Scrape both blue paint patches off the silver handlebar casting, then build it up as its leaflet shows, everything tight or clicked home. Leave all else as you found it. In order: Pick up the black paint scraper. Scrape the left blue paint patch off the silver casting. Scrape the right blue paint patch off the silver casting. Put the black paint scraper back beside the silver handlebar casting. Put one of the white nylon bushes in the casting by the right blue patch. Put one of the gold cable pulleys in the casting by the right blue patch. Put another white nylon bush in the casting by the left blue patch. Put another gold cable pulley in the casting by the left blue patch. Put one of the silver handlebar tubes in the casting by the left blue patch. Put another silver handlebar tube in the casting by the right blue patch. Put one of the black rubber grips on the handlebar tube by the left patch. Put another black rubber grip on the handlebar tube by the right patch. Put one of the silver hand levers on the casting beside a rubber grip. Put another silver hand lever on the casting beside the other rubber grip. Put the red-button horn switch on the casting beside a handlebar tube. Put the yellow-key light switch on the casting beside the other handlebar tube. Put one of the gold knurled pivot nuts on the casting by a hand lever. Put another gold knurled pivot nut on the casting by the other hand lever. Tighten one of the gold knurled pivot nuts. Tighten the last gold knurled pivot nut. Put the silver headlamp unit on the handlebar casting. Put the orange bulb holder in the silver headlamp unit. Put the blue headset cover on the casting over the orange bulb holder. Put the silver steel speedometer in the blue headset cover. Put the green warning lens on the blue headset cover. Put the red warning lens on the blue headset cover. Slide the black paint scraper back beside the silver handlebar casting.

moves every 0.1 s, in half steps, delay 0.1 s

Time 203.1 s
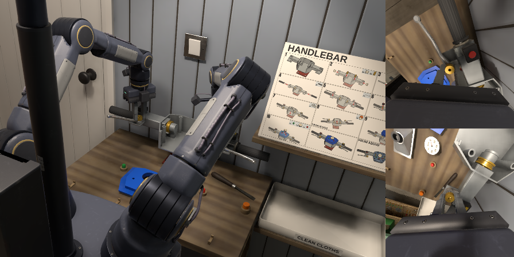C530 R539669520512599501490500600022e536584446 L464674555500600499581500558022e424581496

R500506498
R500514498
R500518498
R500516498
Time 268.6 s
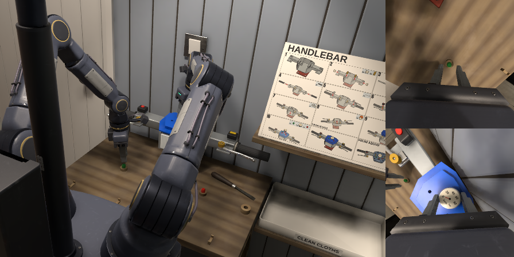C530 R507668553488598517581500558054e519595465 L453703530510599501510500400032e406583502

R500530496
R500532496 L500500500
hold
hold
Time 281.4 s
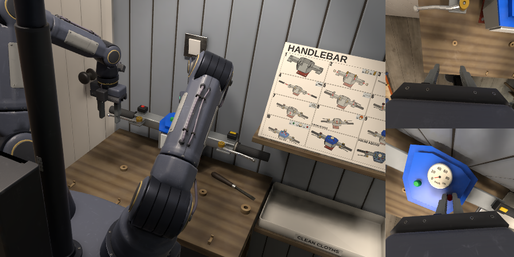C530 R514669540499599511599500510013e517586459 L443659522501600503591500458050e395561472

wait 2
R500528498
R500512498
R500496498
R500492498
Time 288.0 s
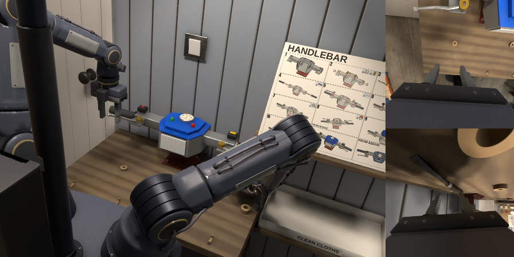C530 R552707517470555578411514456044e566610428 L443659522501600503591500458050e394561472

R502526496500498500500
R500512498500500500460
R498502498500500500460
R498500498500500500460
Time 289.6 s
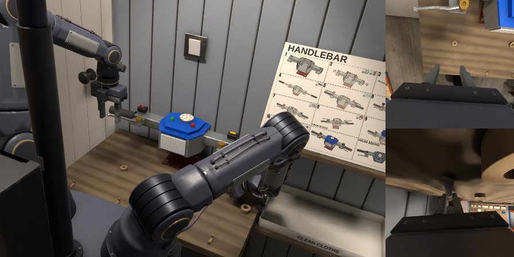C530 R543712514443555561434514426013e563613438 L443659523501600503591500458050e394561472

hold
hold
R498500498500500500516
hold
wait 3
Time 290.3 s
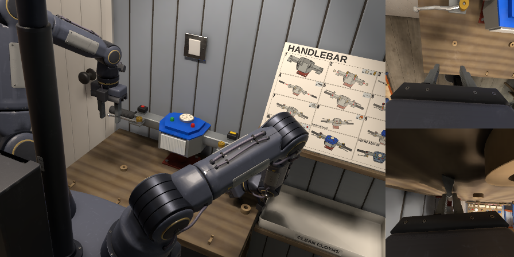C530 R542712513443555561434514426016e563613438 L443659522501600503591500458050e394561472

hold
R497486496
R494462485
R483452460
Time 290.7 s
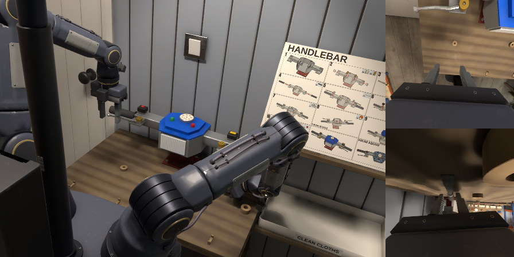C530 R542712513443555561434514426029e563612438 L443659523501600503591500458050e394561472

R471460426
R465458409500500500520
R463446411
R461436421
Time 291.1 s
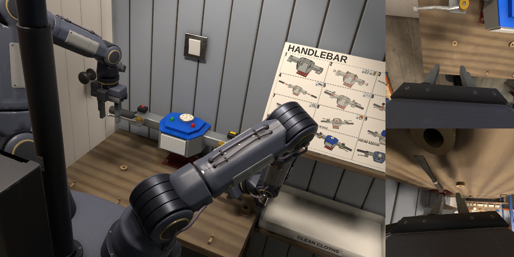C530 R537702499444555561434514426029e562600427 L443659522501600503591500458050e394561472

R461428425
R469442444
R483472474
hold
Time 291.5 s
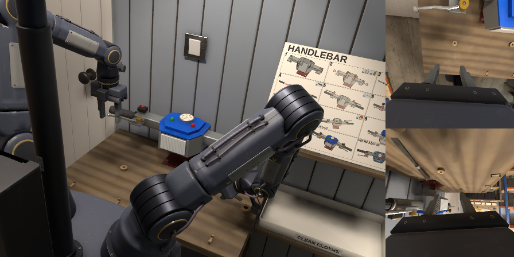C530 R529688483444556561434514426049e556584414 L443659522501600503591500458050e394561472

hold
hold
hold
hold
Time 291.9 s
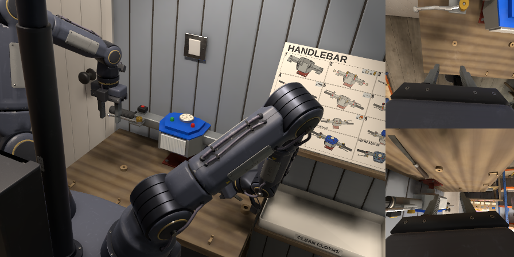C530 R529688483443555561434514426049e556584414 L443659522501600503591500458050e394561472

R500500498
hold
R498498498
hold
R498498498
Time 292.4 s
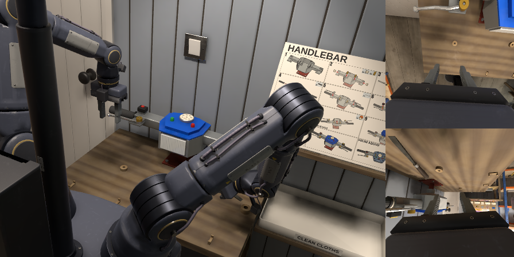C530 R529688483443555561434514426049e556585414 L443659522501600503591500458050e394561472

hold
hold
hold
hold
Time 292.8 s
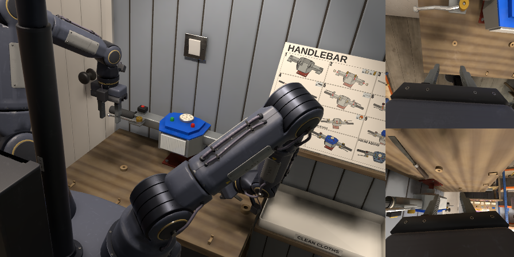C530 R529688483443555561434514426049e556584414 L443659522501600503591500458050e394561472

hold
hold
hold
hold
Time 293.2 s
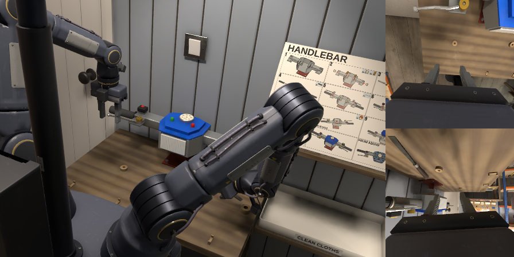C530 R529688483443555561434514426049e556584414 L443659522501600503591500458050e394561472

done
